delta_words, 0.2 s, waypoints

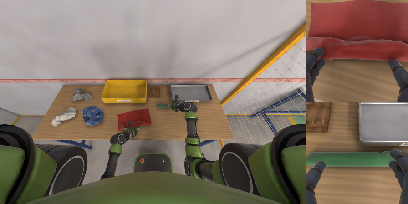R 182 781 469, 1 77 64, 99 -7 7, 118, tips 0 -68 146, 12 67 147, -12 67 147. L -175 845 274, -14 81 57, 99 6 16, 118, tips 0 68 146, 12 -67 147, -12 -67 146. Base. Head 0 58. Camera 881, 0 85 53, 100 0 0

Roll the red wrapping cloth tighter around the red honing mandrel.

R right 0 close 1t500500501i500500499m500500500 L down 5 away 8 tipaway 0 close 1t500501500i500501500m500500501
